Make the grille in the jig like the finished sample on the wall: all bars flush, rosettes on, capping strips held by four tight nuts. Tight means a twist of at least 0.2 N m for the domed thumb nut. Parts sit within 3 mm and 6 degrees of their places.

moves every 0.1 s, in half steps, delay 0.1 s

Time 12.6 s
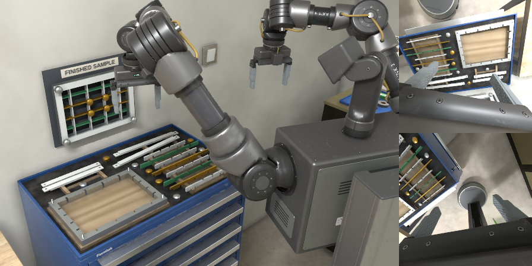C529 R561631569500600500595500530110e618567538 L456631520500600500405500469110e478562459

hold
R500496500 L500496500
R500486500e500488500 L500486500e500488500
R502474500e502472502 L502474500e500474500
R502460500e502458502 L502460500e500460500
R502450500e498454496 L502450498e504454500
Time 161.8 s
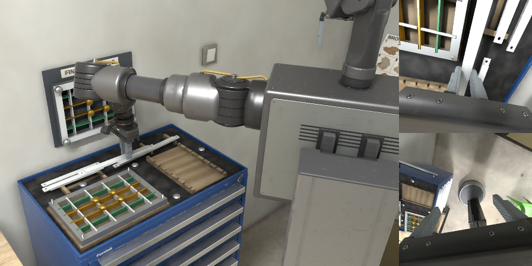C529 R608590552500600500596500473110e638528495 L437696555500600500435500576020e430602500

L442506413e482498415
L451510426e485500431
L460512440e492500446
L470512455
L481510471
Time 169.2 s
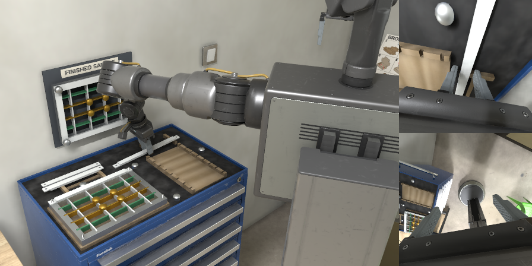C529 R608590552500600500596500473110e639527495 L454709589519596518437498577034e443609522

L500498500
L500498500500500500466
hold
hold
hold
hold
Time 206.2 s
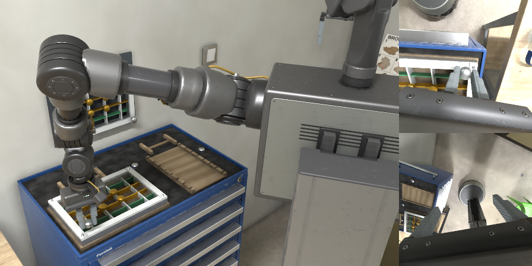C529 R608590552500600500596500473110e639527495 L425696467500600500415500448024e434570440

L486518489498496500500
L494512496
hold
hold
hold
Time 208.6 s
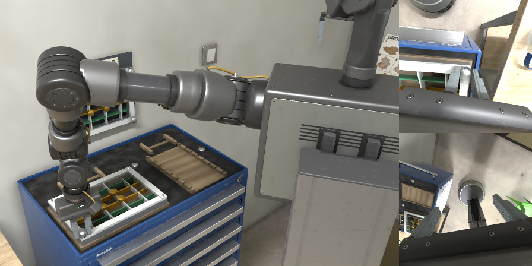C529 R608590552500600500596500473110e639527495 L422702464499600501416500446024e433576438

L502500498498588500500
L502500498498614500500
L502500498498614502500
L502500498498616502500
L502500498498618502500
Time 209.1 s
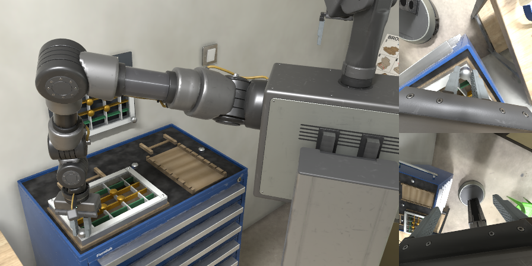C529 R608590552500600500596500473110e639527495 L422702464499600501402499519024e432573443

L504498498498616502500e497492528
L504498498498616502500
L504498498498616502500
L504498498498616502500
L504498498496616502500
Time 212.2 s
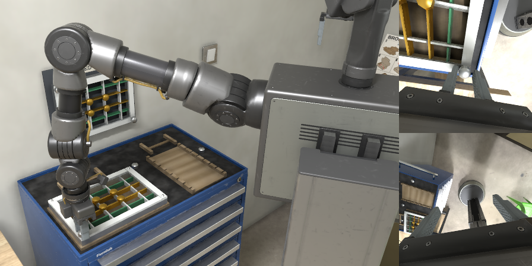C529 R608590552500600500596500473110e639527495 L422702464499600501566502425031e430570471

L502498498502382498500
L500500500502382498500e501496472
L500500500500382500500
L500500500500384500500
L502498500502384500500
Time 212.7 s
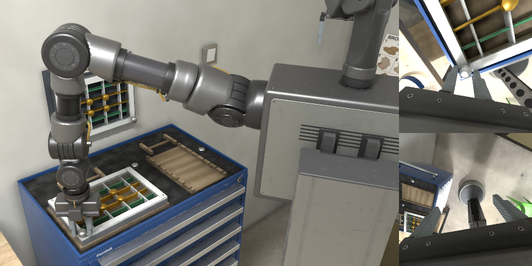C529 R608590552500600500596500473110e638528495 L422702464498600501599501516031e430569464

L500498500502384500500e501500466
L500500500502382498500
L500500500502382498500
L502500498502380498500
L500498500500382500500
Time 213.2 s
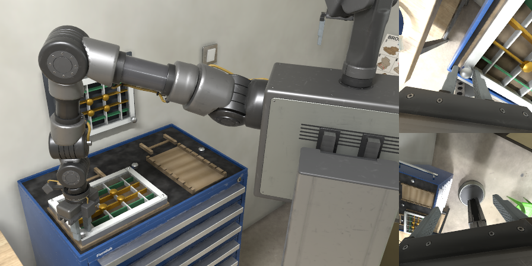C529 R608590552500600500596500473110e639527495 L422702464499600501539500592031e430570457

L502500500500382500500e503506468
L500500500502384500500
L500500500502382498500
L500498498502380498500
L500498500502382498500
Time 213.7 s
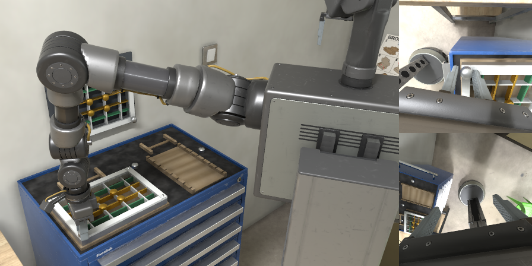C529 R608590552500600500596500473110e638527495 L422702464499600501443499582031e431571450

L502500500502382500500
L500500500500382500500
L500500500500382498500e506512464
L500500500502384498500
L500500500502382498500
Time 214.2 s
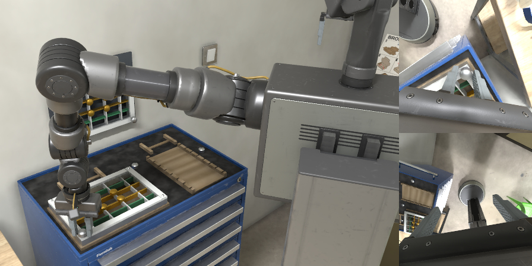C529 R608590552500600500596500473110e638527495 L422702464499600500400499496031e432573443

L502500500502382500500
L500498500502382500500
L502502500502406500500
L500506500500448498500
L500506500
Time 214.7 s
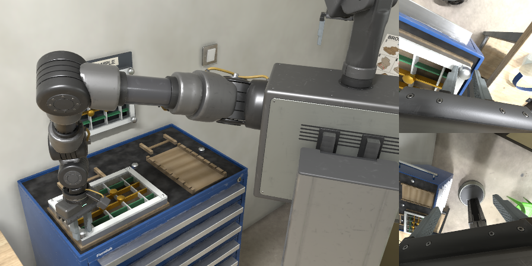C529 R608590552500600500596500473110e638527495 L422702464499600501446501416031e434577435

L500504500500498500500
hold
hold
hold
hold
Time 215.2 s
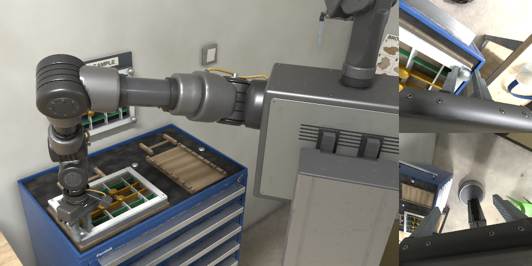C529 R608590552500600500596500473110e638527495 L422703464499600501452501412031e433578435

L500498500500500500469
hold
hold
hold
L498500498500508500500
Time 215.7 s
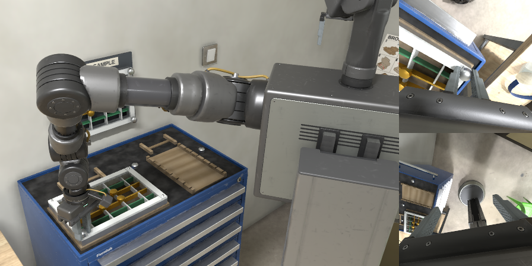C529 R608590552500600500596500473110e638527495 L422703464499600501452501412023e434578435

L498500498500544500500
L498500498498586502500
L500500498498612502500
L500500500498618502500
L500500500498616502500e495486528
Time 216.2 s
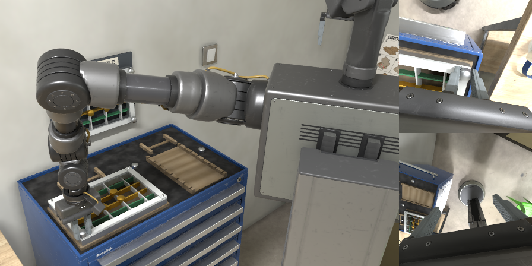C529 R608590552500600500596500473110e638527495 L422703464499600502417500445023e433576438

L500500500496616502500
L502500500496618502500
L502500500498616504500
L504500500498618502500
L504500500498618502500e497490524
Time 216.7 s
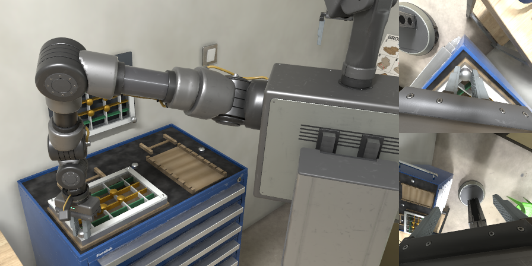C529 R608590552500600500596500473110e638527495 L421703464499600501408499540023e431573447

L504500498498618502500
L506500498498618502500
L506500498498616502500
L506500498498618500500
L506498498498618500500
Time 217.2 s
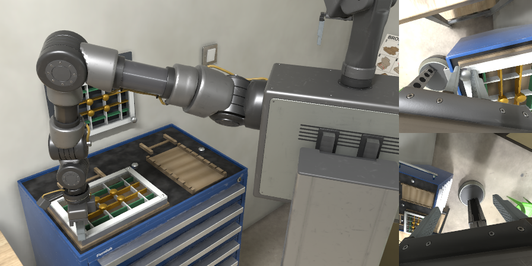C529 R608590552500600500596500473110e638527495 L421703465498600501484499599023e430571454

L506498496498618500500
L506498496496618500500e497500526
L506498494496618502500
L506498494496616502500
L504498494496618502500
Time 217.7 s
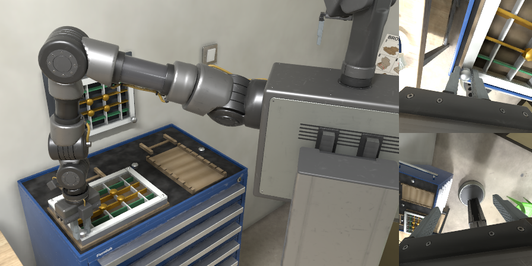C529 R608590552500600500596500473110e639527495 L421703465498600501568500573023e430570461

L504498492496618502500
L504498492496616502500e501498526
L502498492496618502500e501500524
L502498492496616502500e499504524
L500498492498616504500e499502526
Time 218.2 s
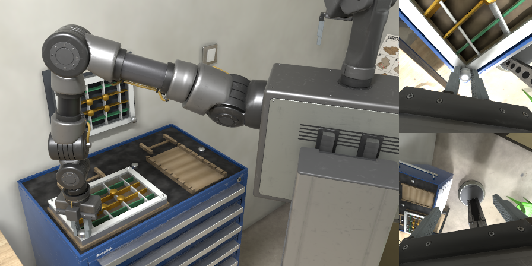C529 R608590553500600500596500473110e638528495 L422703465499600502596501472023e430570468

L500498494498610504500e499504524
L500498494498574504500
L500498494498532502500
hold
hold
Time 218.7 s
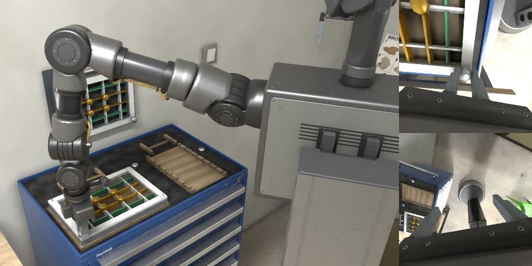C529 R608590553500600500596500473110e639527495 L422703465499600502553502415023e429571472

L500498498500500500500
hold
hold
hold
L500500500500500500500
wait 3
L500500500500500500510
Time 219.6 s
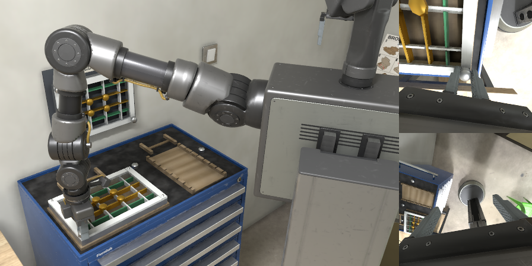C529 R608590552500600500596500473110e639527495 L422703465499600502552502415023e429571472

L500500500500500500508
hold
hold
hold
L500498498500470502500
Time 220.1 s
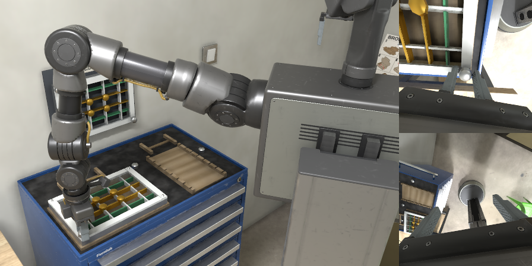C529 R608590552500600500596500473110e639527495 L422703465499600502552502415031e429571472

L500498496500426500500
L500498496500392500500
L500498496502382498500e501496472
L500498498502382500500
L500500498502382500500
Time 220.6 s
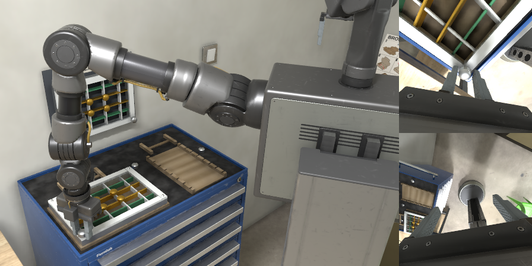C529 R608590552500600500596500473110e639527495 L422703464499600501595502470031e429570469

L500500500500382498500e499502472
L502500500502382498500
L500498500502382500500
L502500500502382500500
L500500500502384498500
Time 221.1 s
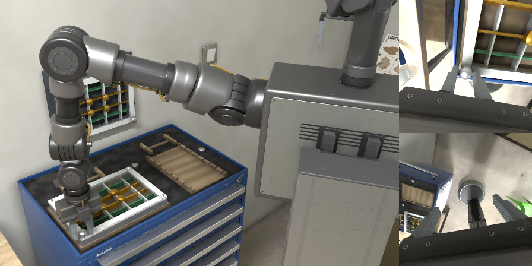C529 R608590552500600500596500473110e639527495 L422703464498600501576501565031e430570462

L500500498500382498500e503502468
L500498498500382498500
L500498500502380500500
L500498500502382500500
L502500502502382500500
